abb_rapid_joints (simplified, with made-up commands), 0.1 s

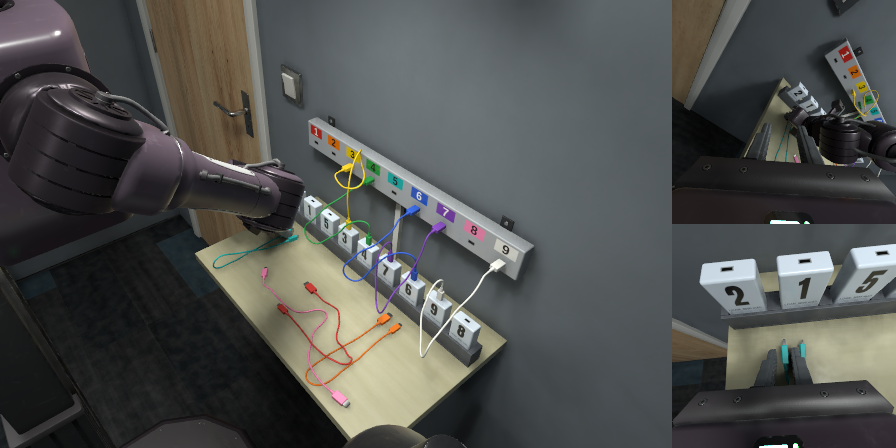R joints 52 -6 -103 59 -34 -59 133, 491 110 17, 59 -4 -80, -3 -100 2, 20. L joints 20 77 -111 130 64 -18 -91, 317 229 159, 84 -21 -50, 22 -72 66, 36. Torso joints 948. Base. Camera 17 -689 796, 48 60 -63, 78 -63 0
T_ROB_R: MoveAbsJ [51.7,-5.9,-102.9,59.3,-33.7,-59.2,133.2], v10, fine, tool0;
T_ROB_R: g_MoveTo 19.8;
T_ROB_L: MoveAbsJ [19.9,77.0,-110.7,130.1,64.3,-17.7,-91.1], v10, fine, tool0;
T_ROB_L: g_MoveTo 36.3;
Set_torso [947.5];
Set_base [0.0,0.0,0.0];

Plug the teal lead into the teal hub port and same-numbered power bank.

T_ROB_R: g_MoveTo 0.0;
Set_base [0.0,0.1,0.0];
